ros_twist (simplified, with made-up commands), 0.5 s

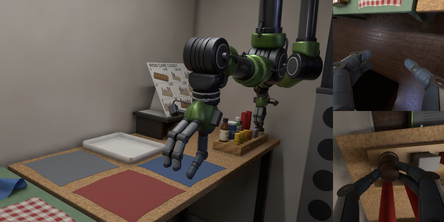R 281 -486 905, -2 1 -100, 1 100 1, 27, tips 0 -22 145, 12 22 147, -12 22 146. L 93 552 1002, 2 52 -86, -3 -86 -52, 60, tips 0 39 145, 12 -38 146, -12 -38 146. Base. Camera -210 1039 1226, 58 -79 -19, -80 -60 6

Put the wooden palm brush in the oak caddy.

right_twist: {linear: {x: 0.000, y: 0.000, z: -0.021}, angular: {x: 0.00, y: 0.00, z: 0.00}}
right_gripper: {position: 0.013}
right_thumb: {thumb_x: 0.000, thumb_y: 0.000, thumb_z: 0.000}
right_index: {index_x: 0.000, index_y: 0.000, index_z: 0.000}
right_middle: {middle_x: 0.000, middle_y: 0.000, middle_z: 0.000}
left_twist: {linear: {x: 0.000, y: 0.000, z: 0.000}, angular: {x: 0.00, y: 0.00, z: 0.00}}
left_gripper: {position: 0.061}
left_thumb: {thumb_x: 0.000, thumb_y: 0.000, thumb_z: 0.000}
left_index: {index_x: 0.000, index_y: 0.000, index_z: 0.000}
left_middle: {middle_x: 0.000, middle_y: 0.000, middle_z: 0.000}
cmd_vel: {linear: {x: 0.000, y: 0.000}, angular: {z: 0.000}}
